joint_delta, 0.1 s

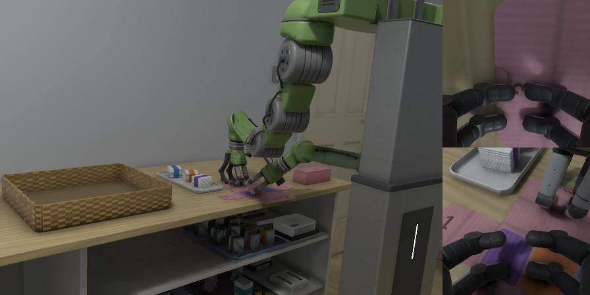R joints -31 -45 56 82 15 -52 101, 459 33 817, 63 40 -66, 53 -84 0, 18, tips 18 -17 131, 18 17 131, -18 17 130, -18 -17 130. L joints -20 28 13 61 41 -122 66, 579 17 799, 4 0 -100, -100 -7 -4, 8, tips 18 15 129, 18 -9 127, -18 -17 130, -18 15 129. Torso joints 694. Base. Camera -723 1012 1242, 80 -57 -18, -57 -82 6

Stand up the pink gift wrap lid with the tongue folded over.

R499509483484494522495501t500500499i500500500m500503505r500490507 L506523493473509494499506t500504502i500497502m500500500r500504503 T499 B500500500
